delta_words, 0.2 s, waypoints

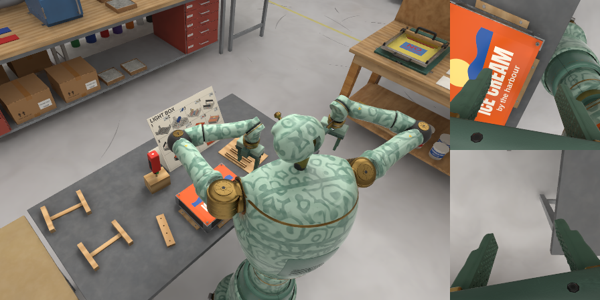R 503 995 987, -1 100 -1, -86 0 51, 66. L 156 1060 916, 0 100 0, 80 0 -60, 73. Base. Camera 1305, 4 73 68, 100 -5 0

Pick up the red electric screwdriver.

R left 1 tipaway 0 L left 51 up 23 away 6 cw 3 B500500500
